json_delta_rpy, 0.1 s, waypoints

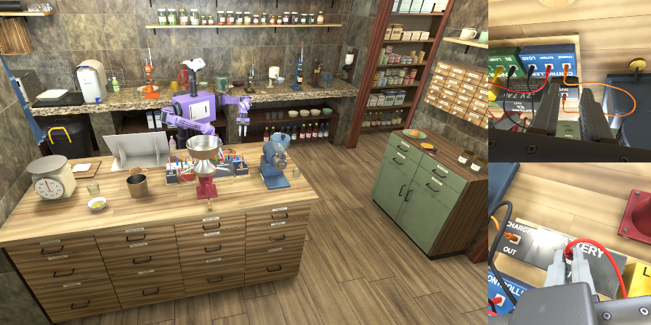R 748 -224 154, 65 3 -76, 5 -100 0, 10. L 655 43 209, 33 -31 -89, 68 73 0, 27. Base. Camera 2091 -1153 1128, -65 55 -53, 64 77 1

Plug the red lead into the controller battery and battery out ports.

{"right": {"position": {"x": -1.3, "y": -0.6, "z": -2.8}, "rotation": {"roll": 0.0, "pitch": 0.1, "yaw": -0.1}, "grip": 0.00}, "left": {"position": {"x": 0.1, "y": -0.5, "z": -0.6}, "rotation": {"roll": 0.1, "pitch": -0.2, "yaw": 0.2}}}
